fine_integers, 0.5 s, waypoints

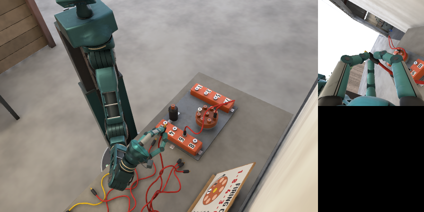R 490 20 407, -14 98 10, -9 9 -99, 13, tips 0 -13 152, 14 8 152, -13 8 151. Base. Camera 943 -224 1180, -56 31 -77, 56 83 -8
48994,1980,40725,-14678,-487,1796,1266,0,-1261,15216,1408,813,15171,-1301,751,15137,0,0,0

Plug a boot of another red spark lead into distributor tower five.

48957,2012,40769,-14678,-491,1791,0,0,-1154,15167,213,266,14570,-187,201,14558,-12,0,0
